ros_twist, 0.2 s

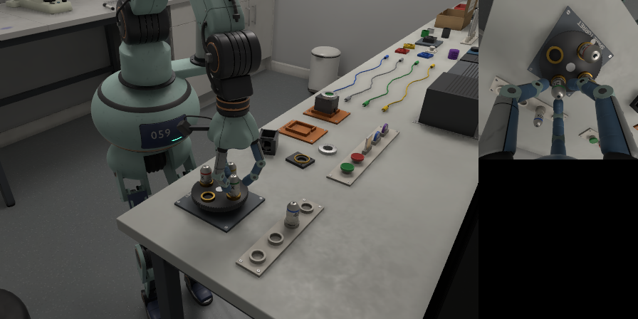R 507 -19 78, 0 0 -100, -50 86 0, 34, tips 0 -25 147, 21 13 147, -22 13 146. Base. Camera 1077 -341 529, -73 43 -53, 50 86 0

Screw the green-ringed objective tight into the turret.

twist: {linear: {x: 0.000, y: 0.000, z: 0.000}, angular: {x: -0.03, y: -0.03, z: 2.01}}
gripper: {position: 0.034}
thumb: {thumb_x: 0.000, thumb_y: 0.000, thumb_z: 0.000}
index: {index_x: 0.000, index_y: 0.000, index_z: 0.000}
middle: {middle_x: 0.000, middle_y: 0.000, middle_z: 0.000}
cmd_vel: {linear: {x: 0.000, y: 0.000}, angular: {z: 0.00}}
